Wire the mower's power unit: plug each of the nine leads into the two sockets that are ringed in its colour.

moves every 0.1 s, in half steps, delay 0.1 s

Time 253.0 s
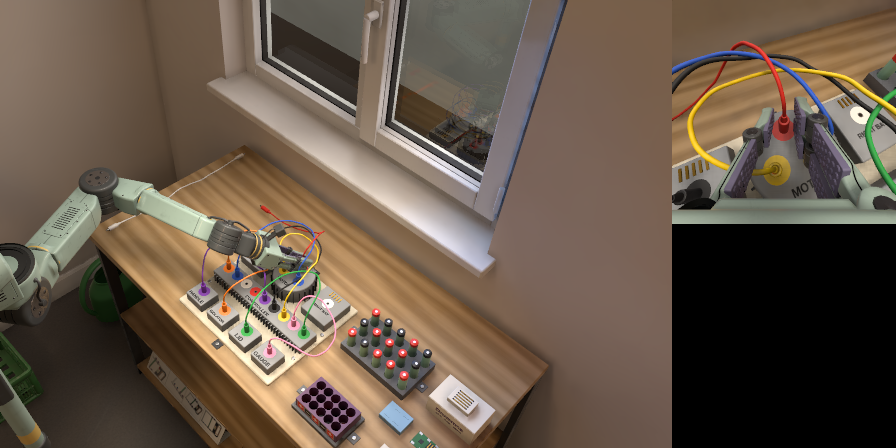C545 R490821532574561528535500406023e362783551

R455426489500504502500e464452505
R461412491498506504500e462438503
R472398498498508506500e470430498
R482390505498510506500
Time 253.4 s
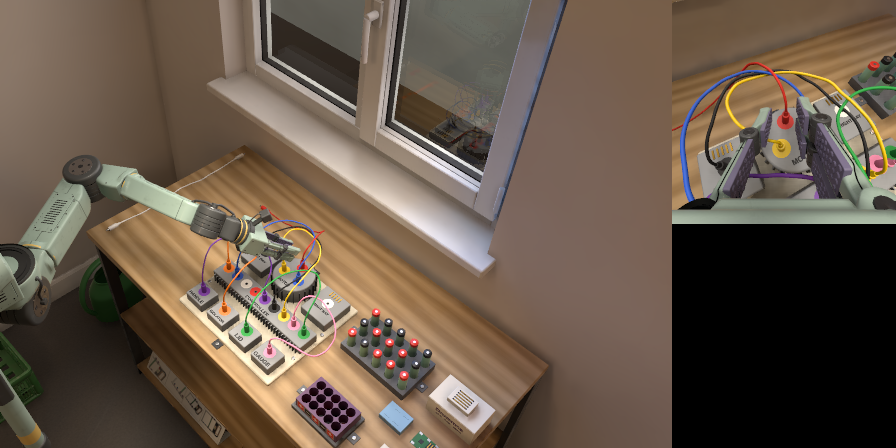C545 R482806530574563525533500406028e356775551

R489390509498512506500
R493392514497514508500
R488402527497522514500
R479412545496532522500
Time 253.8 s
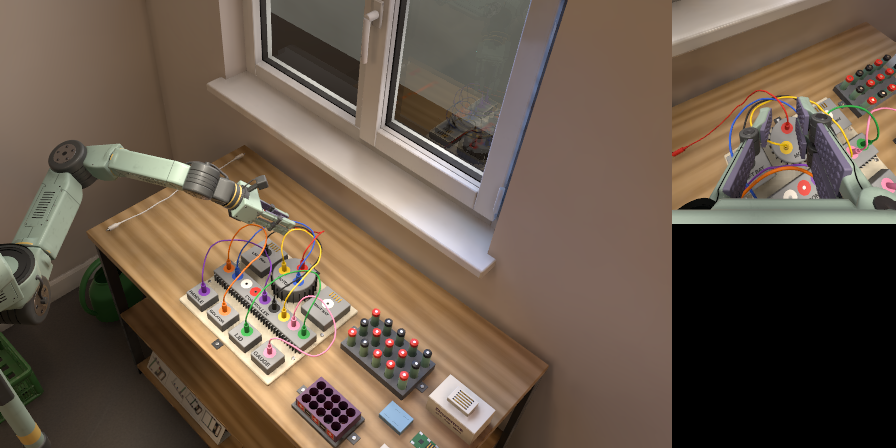C545 R480782532572567517523500403028e352762550

R470440560498542528500
R465470564500548530500
R468490558500546528500
R473498546502538522500
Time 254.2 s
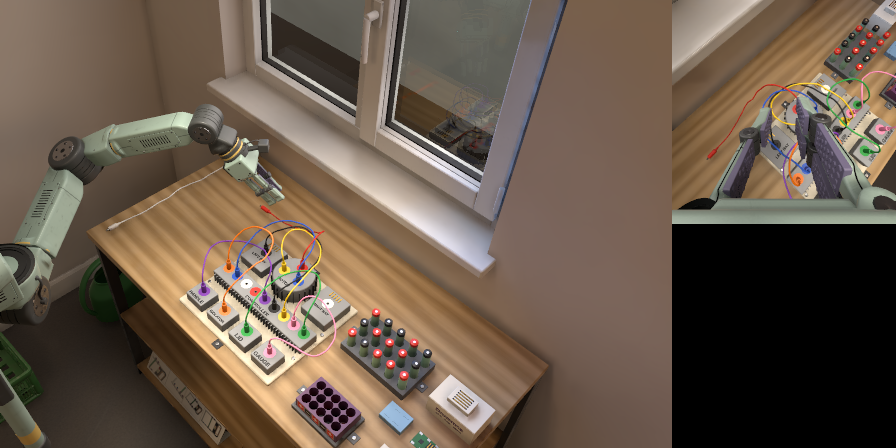C545 R473771545559581495492500400028e354758549

R486502525503520512500
R495502508502506504500
hold
R500502500
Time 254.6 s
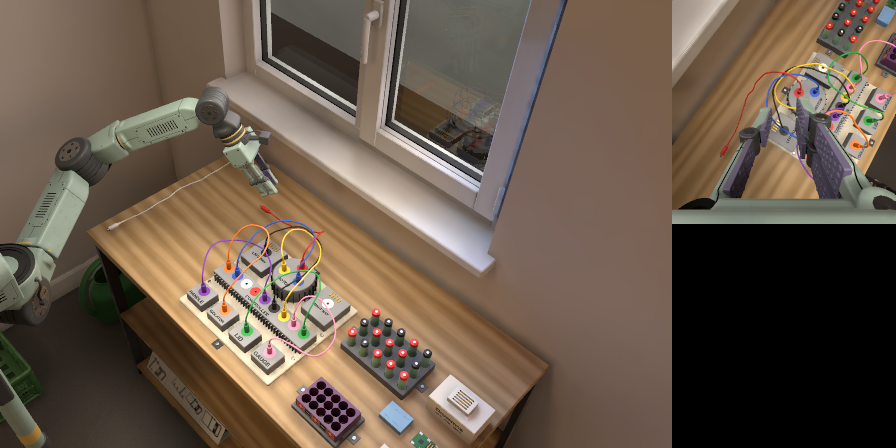C545 R470771549551585489479500402028e358758548

hold
hold
hold
R500502502
hold
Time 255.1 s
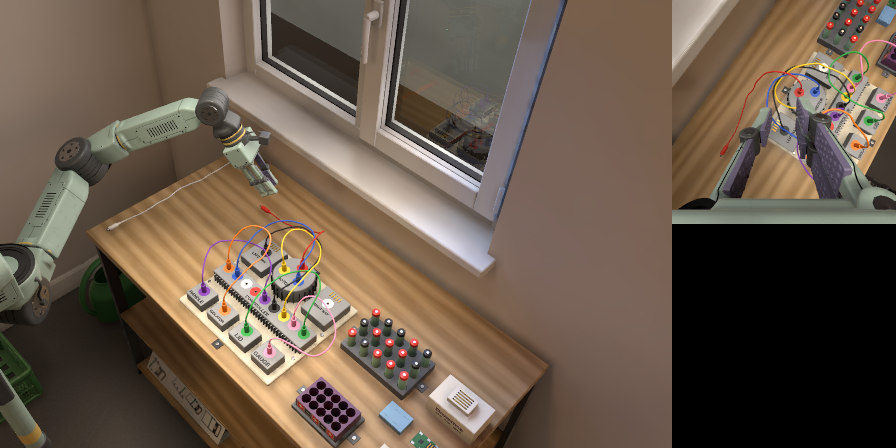C545 R470771550551585489479500402028e358758548

hold
hold
B504502500
B515508500
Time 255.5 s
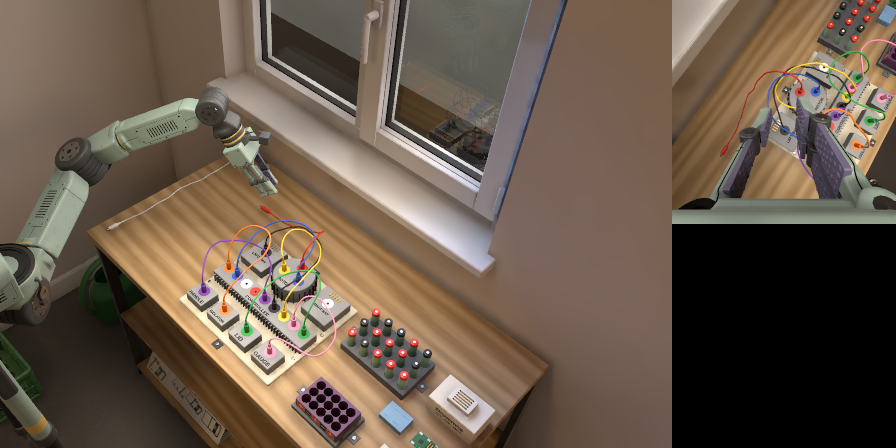C545 R470771550551585489479500402028e358758548

R502502502 B528516501
B537521501
B536521501
B527515501
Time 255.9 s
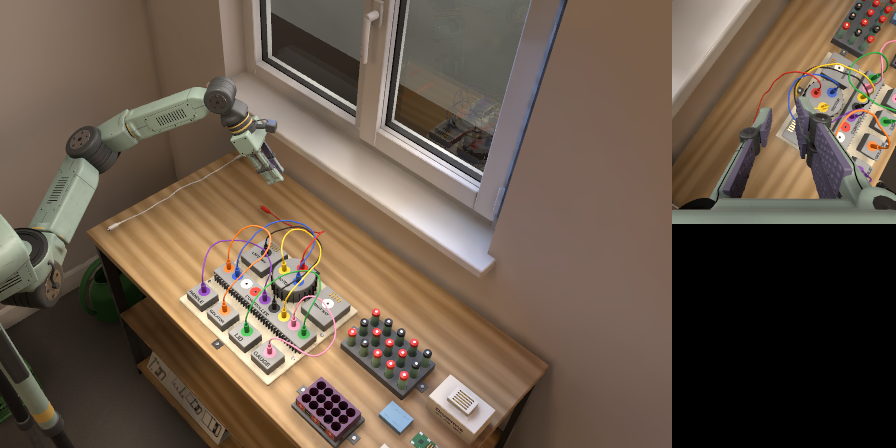C545 R474772564551585489480500402028e361758559

B514508501
hold
hold
hold
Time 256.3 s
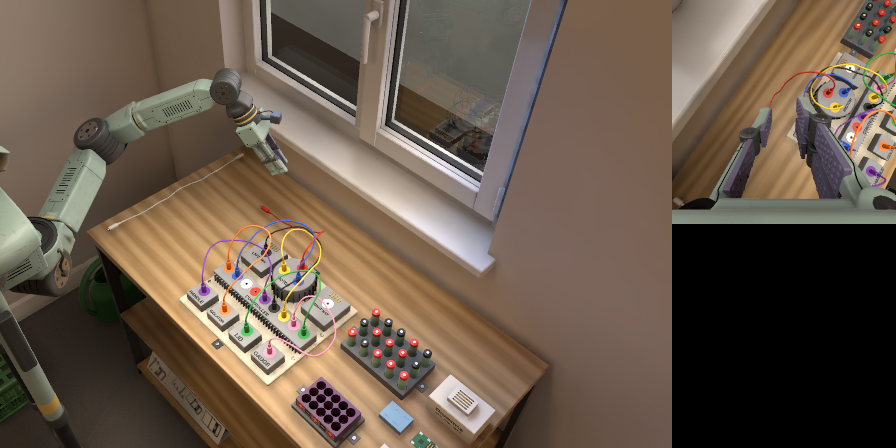C545 R475771570551585489480500402028e363758568

hold
hold
hold
R491500515501512508500
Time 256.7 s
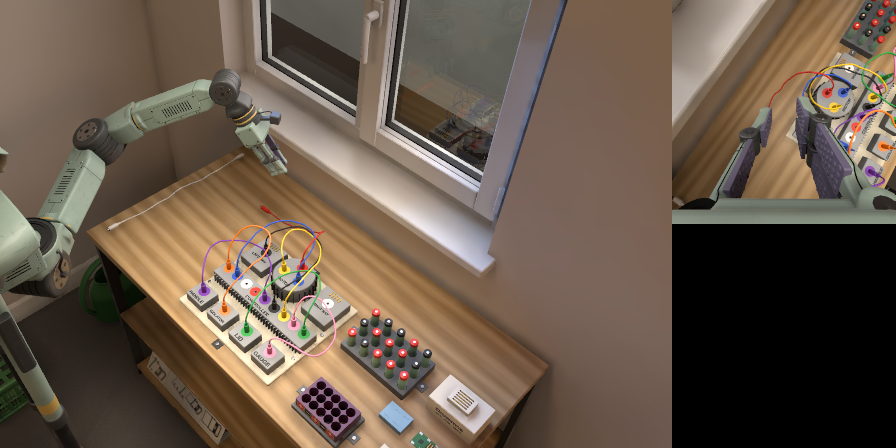C545 R475771570551585489480500402028e362758567

R484502531505526516500
R477508542508538523500
R473516546510542525500
R471532548512544525500
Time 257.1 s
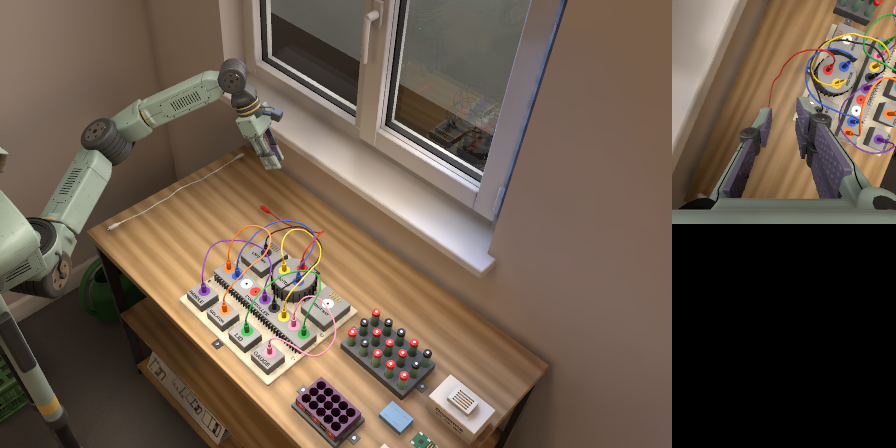C545 R471772577537591484460500409028e368756566

R471548544514540523500
R477554536513532517500
R484548529511524513500
R491530515507514509500
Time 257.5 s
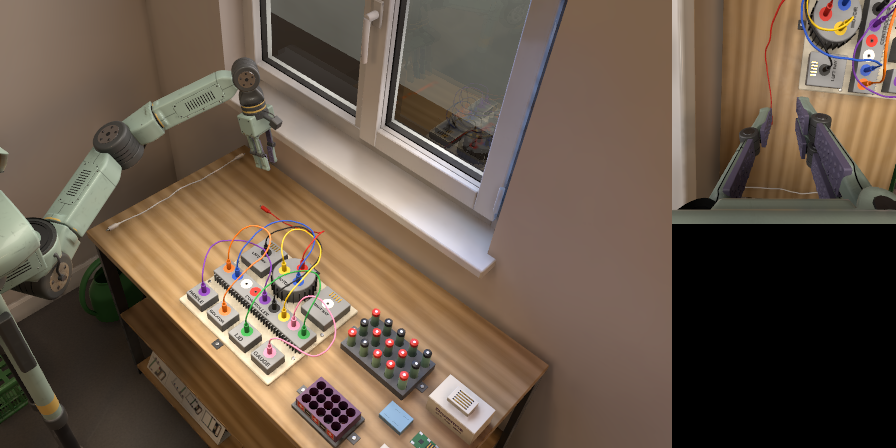C545 R465782586519597484436500423028e376756563

R496510506
hold
hold
hold
hold
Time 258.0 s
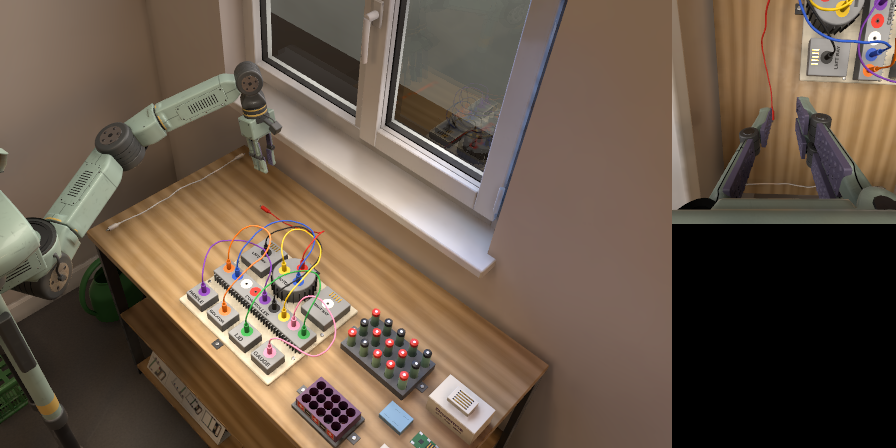C545 R465785587515598486433500425028e377757563

hold
R500498498
hold
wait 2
R486518521504508502500
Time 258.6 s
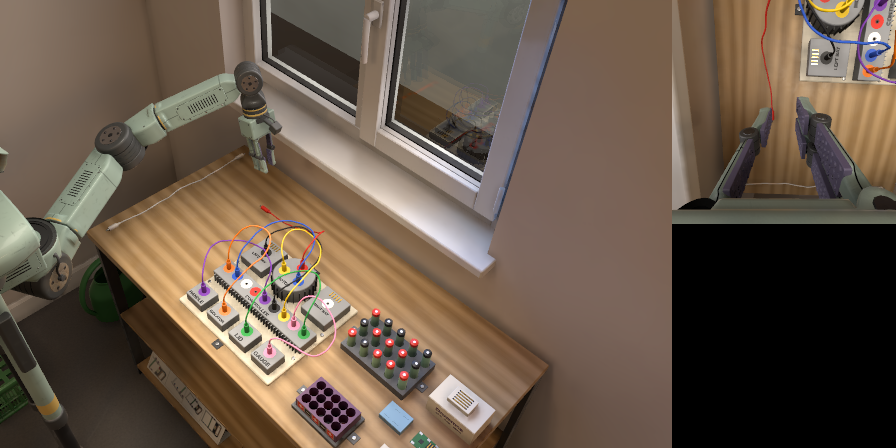C545 R465784587516598486434500425028e377757563

R473538544508516507500
R463554564509522509500
R459560571511526511500
R457560573513526511500
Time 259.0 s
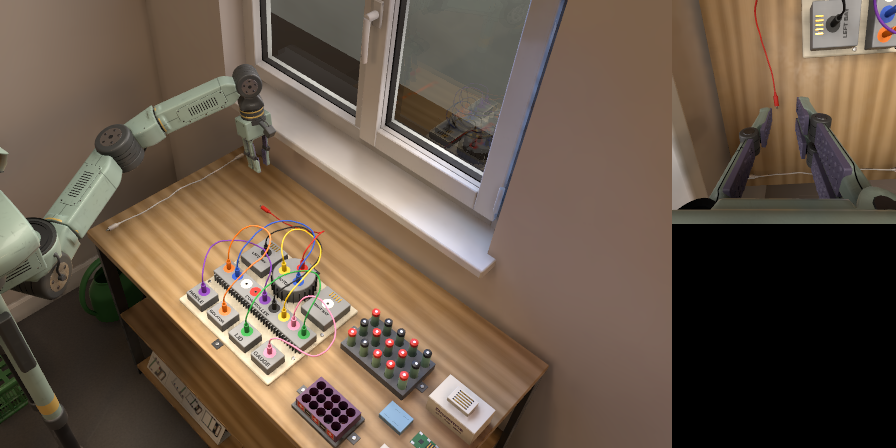C545 R458793597509599490424500435028e376759564

R459556569515526511500
R464550560513524509500
R471540546510518507500
R484522527506510502500
